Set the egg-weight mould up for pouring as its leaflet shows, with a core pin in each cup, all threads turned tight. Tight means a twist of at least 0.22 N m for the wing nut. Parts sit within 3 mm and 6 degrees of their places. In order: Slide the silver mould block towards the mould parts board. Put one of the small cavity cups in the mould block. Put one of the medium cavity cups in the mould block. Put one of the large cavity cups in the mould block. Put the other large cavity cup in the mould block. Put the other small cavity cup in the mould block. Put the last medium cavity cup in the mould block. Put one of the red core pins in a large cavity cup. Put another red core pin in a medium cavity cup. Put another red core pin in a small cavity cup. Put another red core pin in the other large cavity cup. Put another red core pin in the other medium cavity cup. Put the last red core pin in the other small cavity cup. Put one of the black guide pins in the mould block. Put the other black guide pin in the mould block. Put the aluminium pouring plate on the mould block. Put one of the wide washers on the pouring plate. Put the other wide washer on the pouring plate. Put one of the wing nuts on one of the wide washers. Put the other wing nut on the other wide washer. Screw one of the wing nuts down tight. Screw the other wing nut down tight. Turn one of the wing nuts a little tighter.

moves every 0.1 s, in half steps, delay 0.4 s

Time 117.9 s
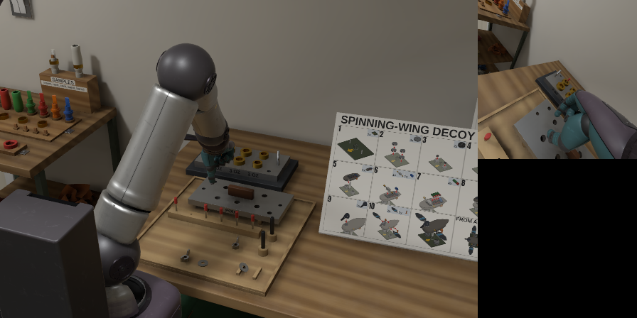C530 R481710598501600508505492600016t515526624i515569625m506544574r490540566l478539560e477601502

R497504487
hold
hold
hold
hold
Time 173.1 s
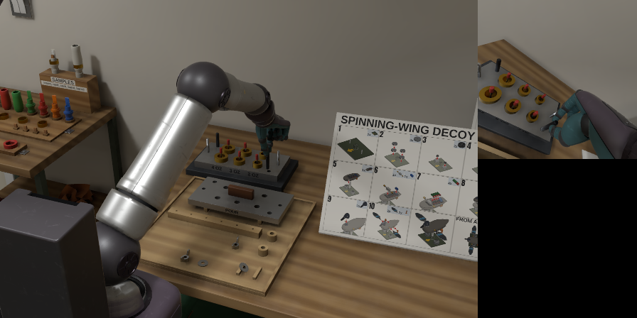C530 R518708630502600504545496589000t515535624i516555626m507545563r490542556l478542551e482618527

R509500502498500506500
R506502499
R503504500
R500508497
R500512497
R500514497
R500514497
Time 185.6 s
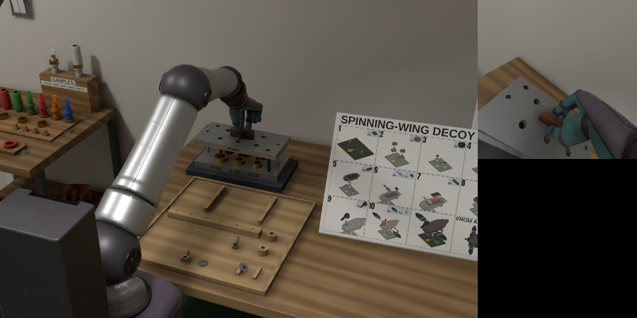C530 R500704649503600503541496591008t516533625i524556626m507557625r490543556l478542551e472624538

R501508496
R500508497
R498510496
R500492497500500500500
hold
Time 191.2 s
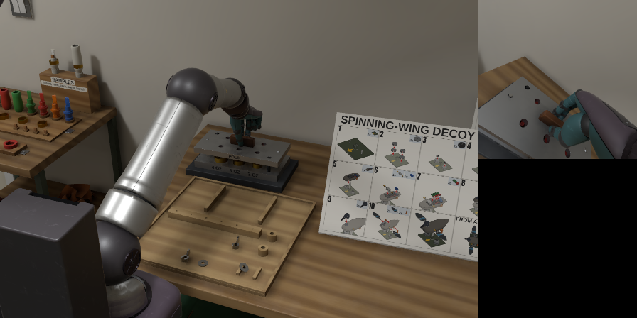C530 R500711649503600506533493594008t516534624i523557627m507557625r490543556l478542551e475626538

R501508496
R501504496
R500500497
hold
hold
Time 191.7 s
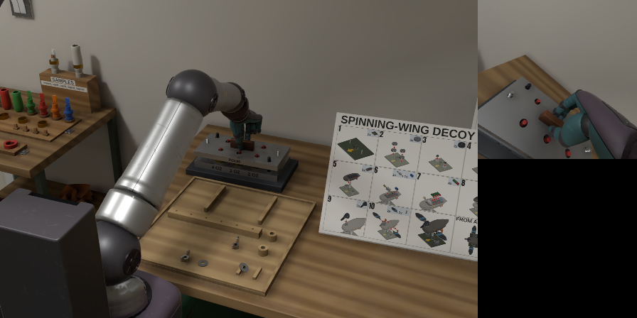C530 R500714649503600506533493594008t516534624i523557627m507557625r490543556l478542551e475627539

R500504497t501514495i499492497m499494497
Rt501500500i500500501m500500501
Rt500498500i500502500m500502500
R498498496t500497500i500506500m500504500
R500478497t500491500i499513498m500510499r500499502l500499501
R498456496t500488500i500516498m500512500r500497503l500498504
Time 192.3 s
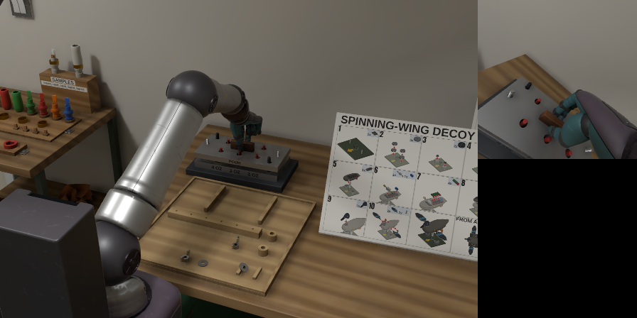C530 R500715649503600507533493594009t515533624i523557627m506557625r490543556l478542551e476628540

R501434496t500492500m500508500r500499505l500499503
R501428496t500498500i501503498r500499503l501499506
R500444497t500502500r500500502
Ri500497500r500500502l501499504
Rr500500502
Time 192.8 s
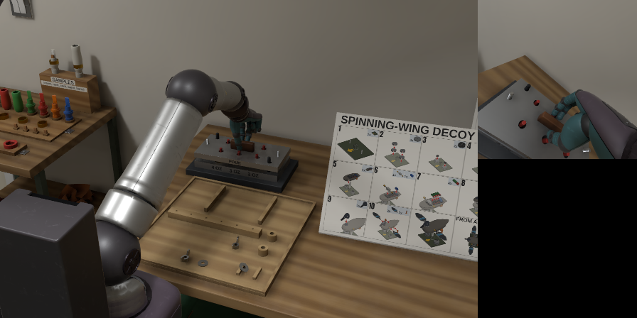C530 R500711649503600506533493594032t515522624i523570626m506569625r490541558l478540554e475627539

R501494498r500500502
Rr500500502
Rr500500502
hold
Rt499497501i500505501m500496498
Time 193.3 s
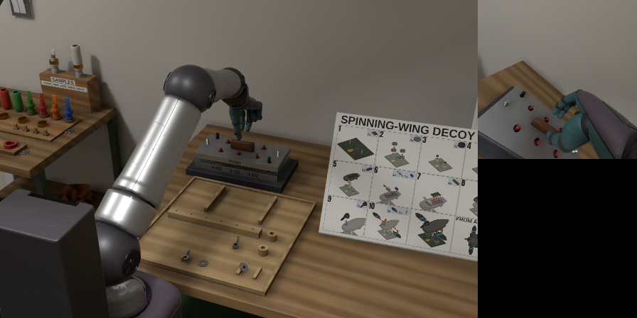C530 R500703649503600506533493594032t516523624i523570625m506570625r490541563l479539559e475624537

Rt499486502i498517502m499483486
Rt500475501i496525501m499477470r500500501
Rt501473498i493527497m500482461
Rt500478496i494519496m501490468
Rt500488497
Rm500498493
Rm500501496
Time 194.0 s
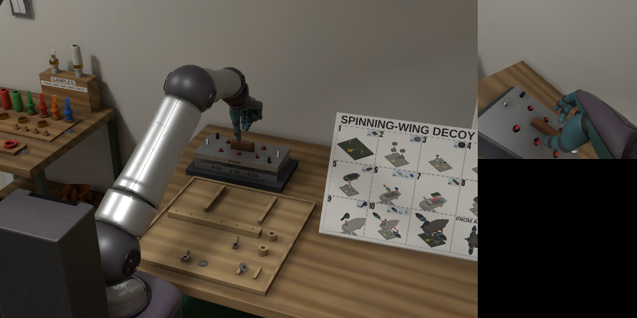C530 R500703649503600506533493594045t515509627i521587628m505552609r490541565l479539559e475624537

Rm500501497
hold
R501498493t500510502i500494502
R500502472500502500500t500516501i499488502
R500506443500504500500t500516497
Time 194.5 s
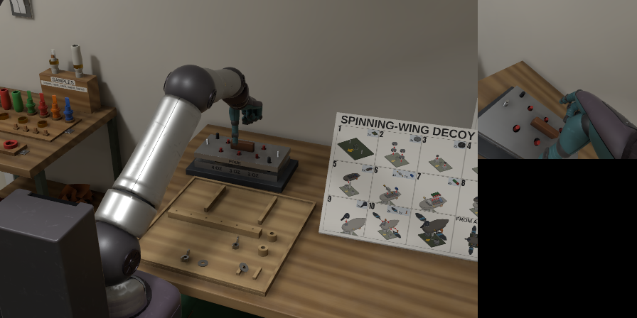C530 R500703649503600506533493594071t515488623i516606624m506543576r490541566l479539559e475624537

R501514405499508502500t500511493i500489497
R501520371499510502500t500511486i500490492
R500524347499512502500t501509486i501488484
R502526332499512502500t501511489i501489485
R500528328496512502500t501511495i501490491
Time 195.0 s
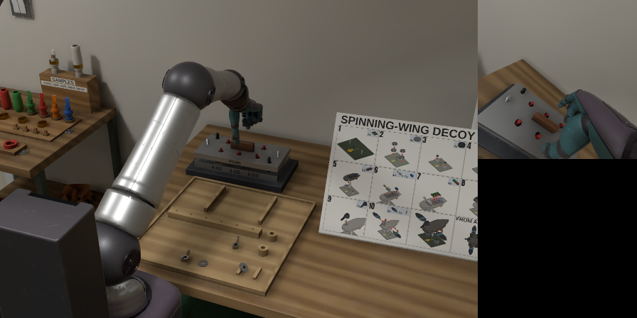C530 R500704644504600506534493594048t515505623i515594626m506543574r490541566l479539559e475621535

R501528327496514502500t500507498i501490497
R501530327496514502500t500505499i500498499m500500499
R501528327497514503500t501500500i500496500m500500499
R500530325497512503500t500499500i500498500m501500500
R501528327497512503500t500501500m500500501
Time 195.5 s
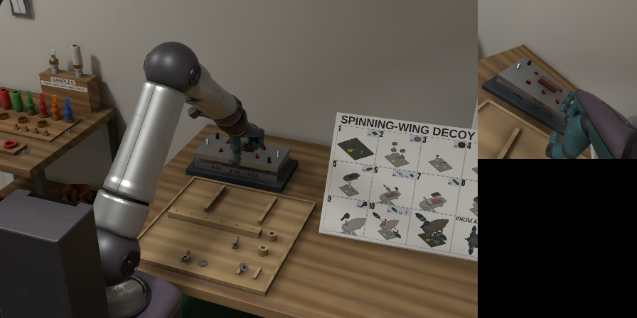C530 R500709615503600505541494591022t517522607i516574608m506543574r490541566l479539559e469606521

R500530325496512502500t500503499i501496498m500500499l500500499
R501528327496514502500t500501500i500499500m499500500l500500501
R500530328496514502500i500501500l500500501e478476442
R500530328497514503500m500500501e484480445
R500532331499512502500e490486450
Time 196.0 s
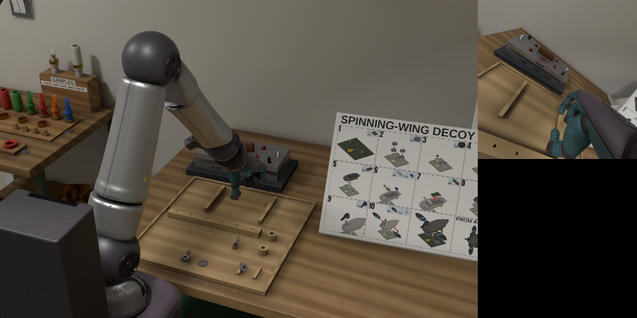C530 R501714581502600504550496587017t517524606i517569608m506543574r490541566l479539559e462597506

R498534340499512502500l500500499e500490459
R498542371499510502500
R499548408497510503500
R499540448
hold
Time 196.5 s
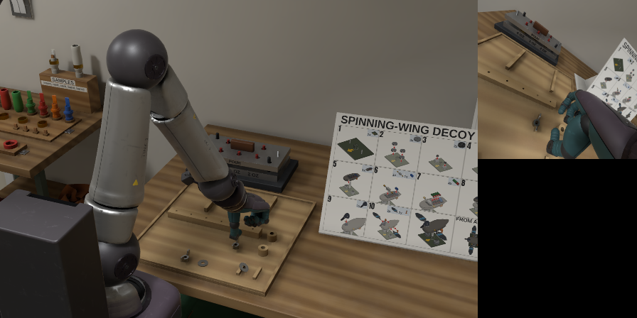C530 R501720548502600502557497582017t517525606i517569607m506543574r490541566l479539560e458592495

hold
hold
hold
hold
hold
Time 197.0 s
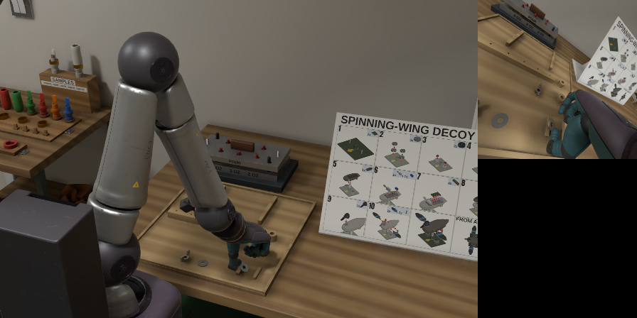C530 R501728533500600501561499579017t517525606i517569607m506543574r490541566l479539559e462593495

hold
R500502500
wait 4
R505492504497494503500t499490503i498512504
R509484508493486505500t499485511i498520516
R515478510489480507500t499481516i499517516
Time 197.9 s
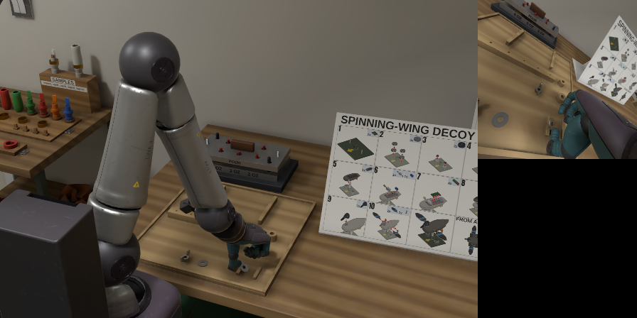C530 R501728533500600501561499579017t517525606i517569607m506543574r490541566l479539559e463593495

R517476511488478508500t502486513
R521476512489480507500t501492507i500504503
R523480514491482505500t501498502
R525484513490484502500t500499501e520504473
R524488512492486501500e508504499
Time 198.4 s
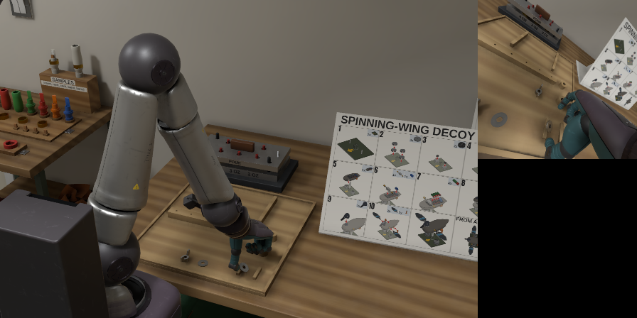C530 R502726535497600497556504583045t516507620i515590624m506543574r490541566l479539559e463593492

R522490511490488502500t498499500e498502522
R519490511492488504500e490500534
R518490513491486505500e491502536
R518492510492486504500e493504533
R515494507493490502500e496502523
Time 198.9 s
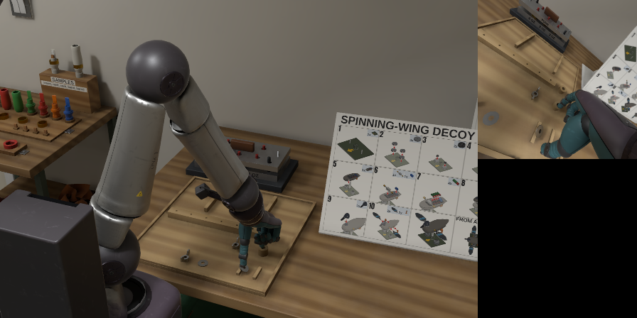C530 R506723537495599490545511588051t517502625i515593625m506543574r490541566l479539559e467593484

hold
hold
hold
R498498499
hold
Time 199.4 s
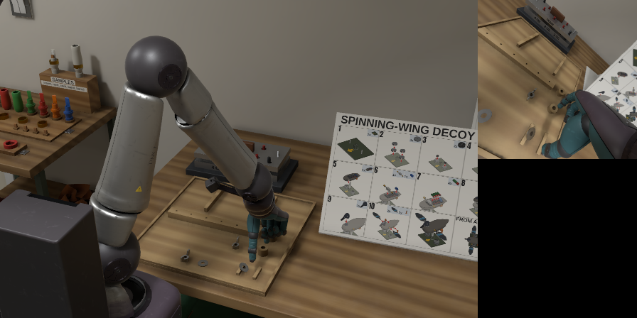C530 R510721539494599485538517591052t515502625i515593625m506543574r490541566l479539559e466593490

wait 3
R495510496
R492522494
R491530492
R494528495499500502500
R495520496
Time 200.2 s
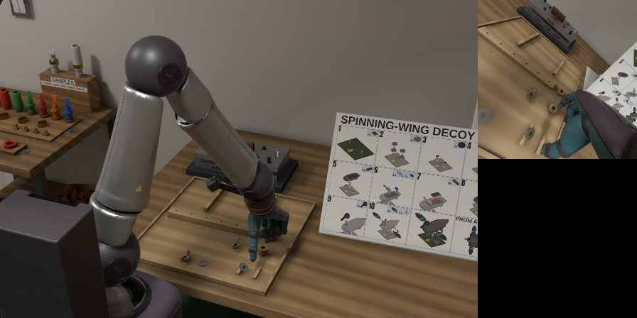C530 R510721539494599484537517591052t515501625i515593625m506543574r490541566l479539559e466593491

R498520496
R506520502
R516520508
R524520515i501502501
R530520517
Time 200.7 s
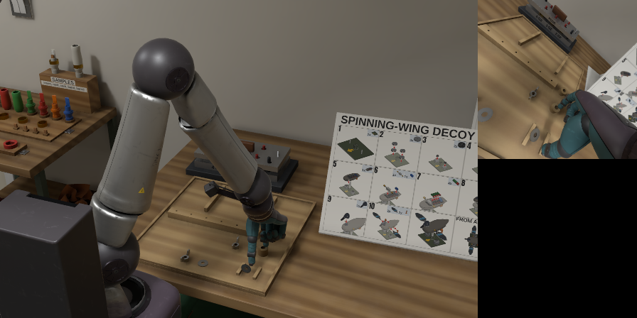C530 R509724539494599485537516591051t515501625i514592625m506543574r490541566l479539559e469594490

R534520518i499509500
R537520518i498515499
R535516521i498510499
R531500523i499500499
R529496521
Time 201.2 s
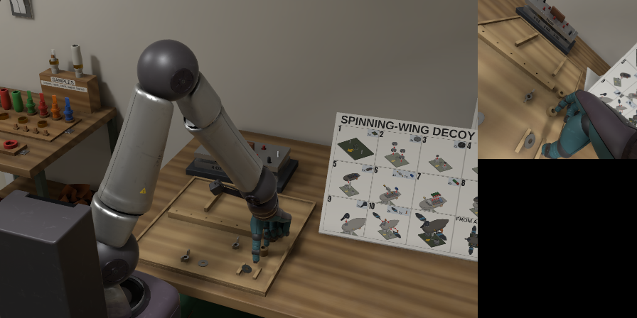C530 R512724542494599486537515592045t515502625i518580626m506543574r490541566l479539559e471595491

R530498520i500498500
R532498521
R530498520
R521496515
R512494507
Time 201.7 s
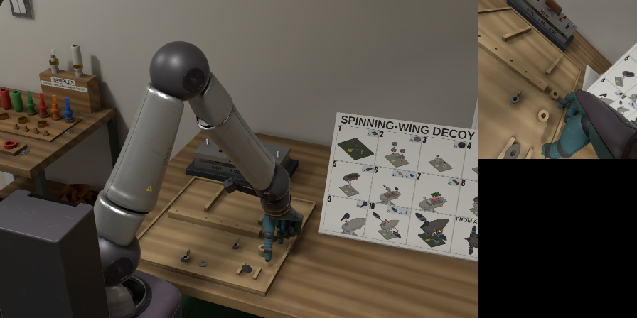C530 R519726546493598483537518591052t515502625i515593625m506543574r490541566l479539559e474598498

R506482502
R501472498e485490487
R498472499e486490488
Re492494491
hold
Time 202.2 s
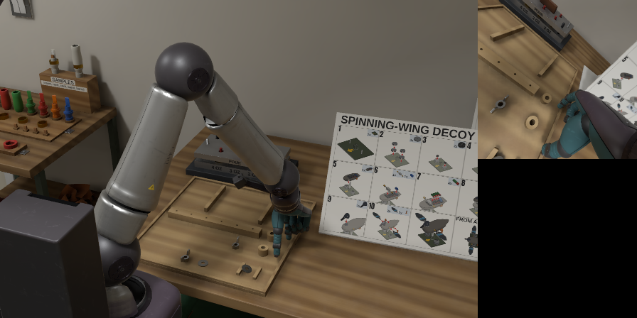C530 R524726549493598483537518591052t515502625i515593626m506543574r490541566l479539559e476600502

hold
hold
R505478509507500498500t500502499i500496498
R509464523511500496500t501507494i500489486
R517476545520502491500t501511486i501487482
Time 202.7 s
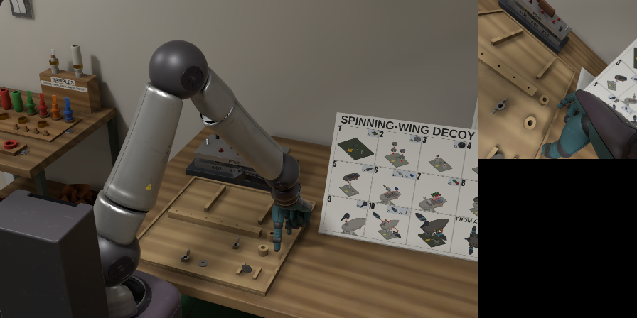C530 R524722549493598483537518591052t515502625i515593626m506543574r490541566l479539559e474599500

R521508556525502489500t501511484i501490486
R518544547525504489500t500510488i501490495
R512562526520504491500t500510495i500494500
R504550508515504494500t500504498i501498499m500500499
Rt500502499i500497499m500501500
R498508499t500502499m500501500
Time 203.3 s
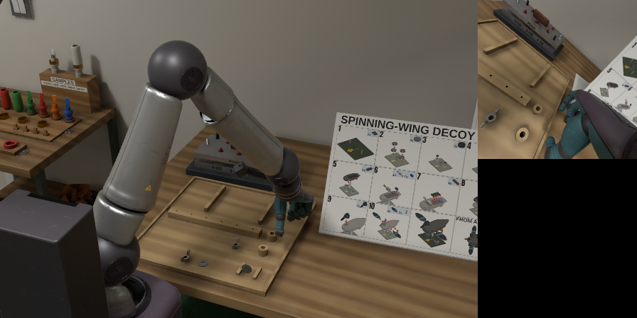C530 R526719555497600492538509592032t516513612i516578609m506543574r490541566l479539559e475598498

Rm500500501
Rt501502500i500500501m500499500
Rt501504499i501495499m500499498r500500499l500500499
Rt500502500i500499500m500500499r500499500l501500500
Rt500502500i500497499
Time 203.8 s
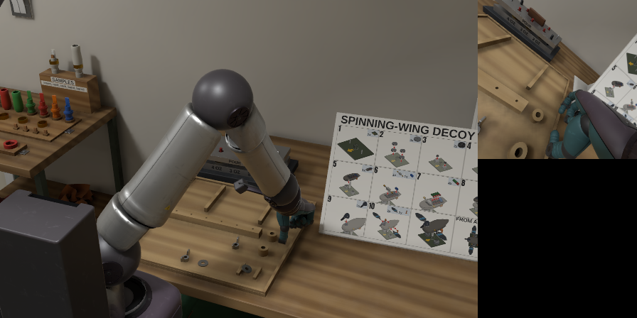C530 R527728559500600501540499592020t516522606i517570607m506544574r490541566l479539559e492606486

Rt500499501i499502501m500500501l500500501
hold
Ri500502500
R498498496
hold
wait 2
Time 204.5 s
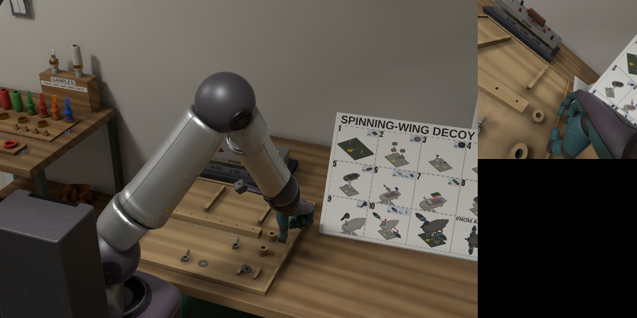C530 R527728559500600502540498592016t517525607i517569608m506543574r490540566l479539560e493607485

hold
R493498502500482500500
R486494504500462500500
R477492509500438500500
R470490511500420500500
R467492512500410500500
R467494509500404500500e518520528
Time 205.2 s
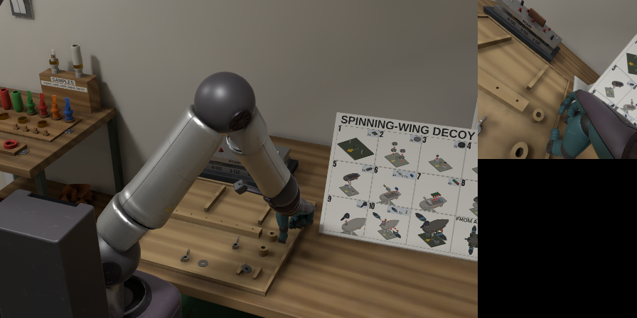C530 R527728559500600502539498592016t517525607i517569607m506543574r490540566l478539560e493607485

R470496508500402500500e528528526
R474500507500402500500e532534527
R479506503499412502500e534538528
R486510501499428502500e526534535
R493508499499454502500
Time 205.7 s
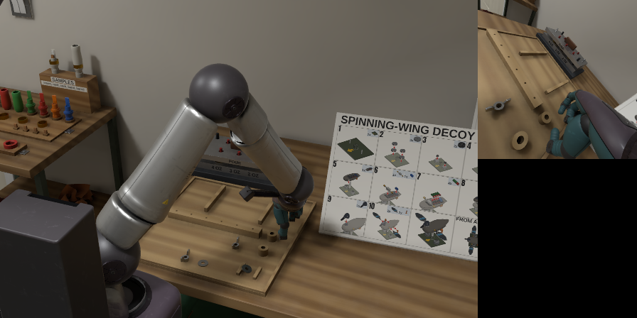C530 R522727562500600502489498599016t517525607i517569607m506543574r490540566l478539560e491607494

R496504499500476500500
hold
hold
hold
R497498495500518500500
